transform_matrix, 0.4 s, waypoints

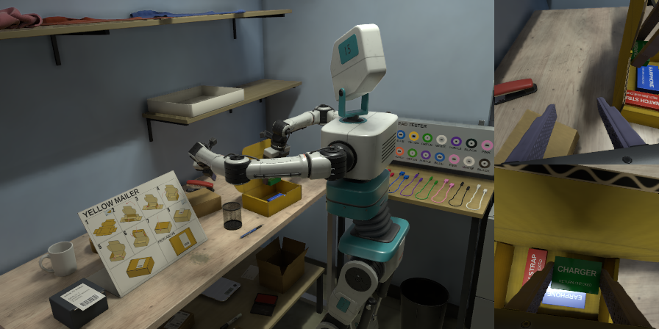R 470 -70 101, 25 -5 -97, -19 -98 0, 73. L 609 117 146, 13 -69 -71, -98 -19 0, 68. Base. Camera -466 1491 850, 53 -77 -35, -84 -55 -5
right matrix: 0.949 -0.190 0.253 0.470 -0.183 -0.982 -0.052 -0.070 0.258 0.003 -0.966 0.101; gripper: 0.073
left matrix: 0.136 -0.982 0.134 0.609 -0.694 -0.191 -0.694 0.117 0.707 0.002 -0.707 0.146; gripper: 0.068
base: 0.000 0.000 0.000

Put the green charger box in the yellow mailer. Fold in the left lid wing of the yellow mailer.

right matrix: 0.949 -0.190 0.253 0.477 -0.183 -0.982 -0.052 -0.072 0.258 0.003 -0.966 0.050; gripper: 0.067
left matrix: 0.134 -0.982 0.133 0.608 -0.696 -0.189 -0.693 0.117 0.705 0.001 -0.709 0.146
